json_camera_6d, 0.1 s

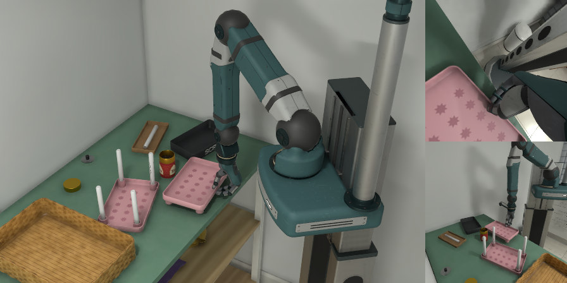R 18 156 1986, -57 57 60, 76 63 13, 4, tips 15 37 124, 21 56 125, 4 55 126. Base. Camera 1289, 0 -83 -56
{"arm": {"position": [0.018, 0.156, 1.986], "rotation": [0.305, -0.527, 0.793, 0.765, 0.632, 0.125], "gripper": 0.004, "thumb": [0.015, 0.037, 0.124], "index": [0.021, 0.056, 0.125], "middle": [0.004, 0.055, 0.126]}, "base": [0.000, 0.000, 0.000]}

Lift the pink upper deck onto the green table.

{"arm": {"position": [0.018, 0.163, 1.991], "rotation": [0.305, -0.528, 0.793, 0.762, 0.635, 0.129], "gripper": 0.000, "thumb": [0.015, 0.047, 0.121], "index": [0.020, 0.049, 0.123], "middle": [0.004, 0.051, 0.124]}, "base": [0.000, 0.000, 0.001]}
